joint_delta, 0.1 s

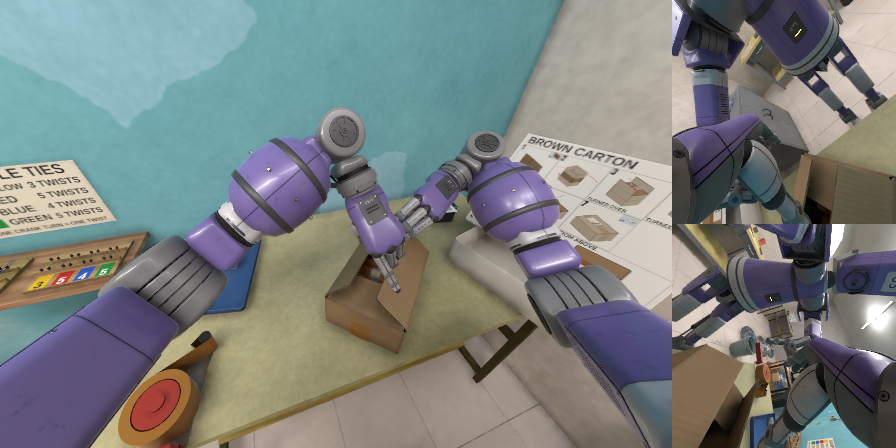R joints 66 38 -17 76 116 -115 -111, 457 -204 260, 19 64 -75, -78 56 28, 96, tips 15 -12 123, 22 106 124, 4 106 125, -13 107 122. L joints 88 -4 -54 75 93 -106 -96, 401 -145 245, 18 -27 -95, 97 22 12, 71, tips 15 12 123, 15 -106 124, 6 -43 74, -10 -40 66. Torso joints 498. Base. Camera 135 -17 546, 78 -15 -61, -19 -98 0

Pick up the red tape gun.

R502500500498499500498500t499499500i500500500m500501500r500500500 L502498499495499500499501i500499500m500500500r500500500 B452511534
